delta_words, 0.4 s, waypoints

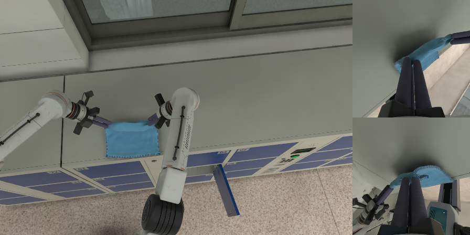R -109 1067 411, -57 82 -2, 82 57 2, 9. L -296 1067 404, 57 82 1, 82 -57 2, 9. Camera 2153, 0 93 37, 100 0 0

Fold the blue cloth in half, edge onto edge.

R down 18 away 19 tipaway 0 close 9 L down 18 away 19 tipaway 0 close 5
